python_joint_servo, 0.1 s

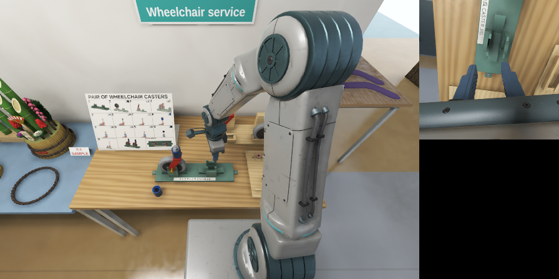R joints -6 22 16 128 -11 32 106, 423 133 182, 0 0 -100, 97 25 0, 34. Torso joints 601. Base. Head 0 51. Camera 0 151 799, 63 0 -78, 0 -100 0
arm.servo_j([-0.110, 0.378, 0.274, 2.228, -0.185, 0.554, 1.844])
arm.gripper.move(0.034)
torso.move(0.601)
base.move(0.000, 0.000, 0.000)
head.move(0.000, 0.890)

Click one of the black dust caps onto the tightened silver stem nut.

arm.servo_j([0.089, 0.420, 0.306, 2.315, -0.286, 0.440, 1.484])
arm.gripper.move(0.053)
